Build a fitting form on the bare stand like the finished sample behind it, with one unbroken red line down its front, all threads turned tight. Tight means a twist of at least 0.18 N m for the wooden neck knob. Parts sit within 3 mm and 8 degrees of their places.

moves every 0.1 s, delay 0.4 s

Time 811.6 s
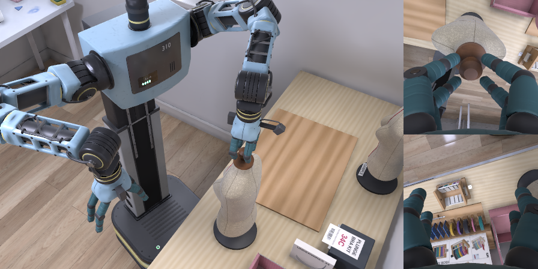C548 R448701378500600500575500566112t519434631i519566631m481566631r481434631e376646407 L527692415500600500464500407027t518521631i519478631m481478631r481521631e538636492

Lt500499500i500504500m500505500r500494500
L501499502500502500500i500504500m500505500r500494500
Li500505500m500505500r500494499
L500499502500504500500i500499500m500505500r500494499
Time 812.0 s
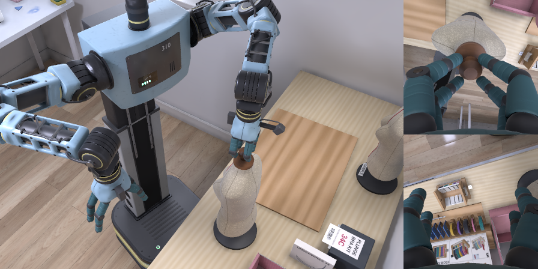C548 R447701378500600500575500566112t519434631i519566631m481566631r481434631e376646407 L526692415500600500463500407019t518517631i519482631m481483631r481516631e538636492

L500500502500508500500i500499500m500505500r500493500
L500500502500516500500m500505500
L501500503499534500500m500506500e503504500
L502500503499553500500t500496499i500506498m500505498r500493497
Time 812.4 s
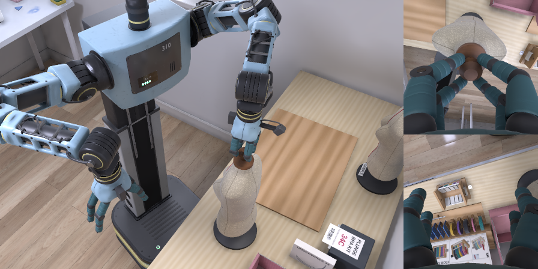C548 R448701378500600500575500566112t519434631i519566631m481566631r481434631e376646407 L527692415500600500461500408015t518516631i519485631m481488631r481511632e539636492

L502500503499567500500t500489496i500518493m500514493r500484491
L502500503500574500500t500482492i500527487m500522487r500474484e506510498
L503500502500577500500t500481491i500529485m500525484r500472481
L502500502500578500500m500525483r500472481
